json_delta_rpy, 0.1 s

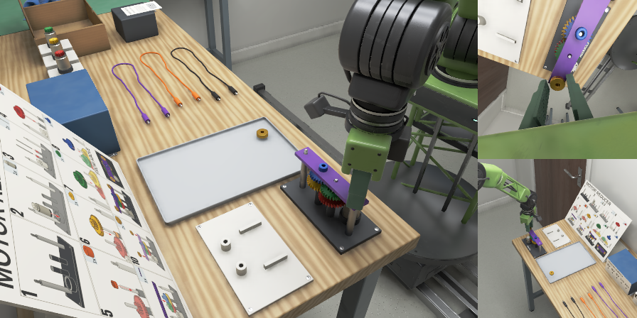R 740 183 93, 0 0 -100, -87 -49 0, 32. Camera 1102 401 514, -44 -62 -66, -80 60 -4

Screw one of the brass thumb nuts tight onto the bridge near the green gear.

{"arm": {"rotation": {"roll": 0.0, "pitch": 0.0, "yaw": 9.2}}}
